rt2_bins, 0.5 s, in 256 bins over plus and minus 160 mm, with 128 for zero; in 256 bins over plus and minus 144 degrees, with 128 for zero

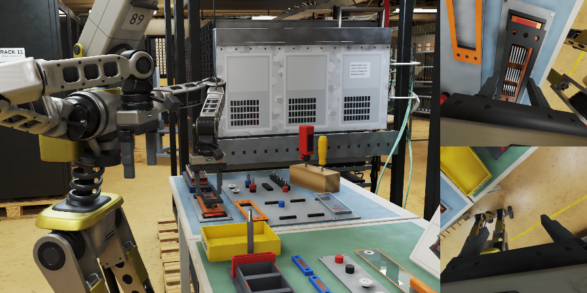R 273 -298 231, 0 0 -100, 0 -100 0, 110. L 305 153 49, 0 0 -100, -92 -39 0, 57. Base. Camera 625 -1126 424, -21 96 -17, 98 21 -2

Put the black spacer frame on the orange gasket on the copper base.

0 128 128 128 128 128 128 0 128 128 113 128 128 128 146 128 128 128
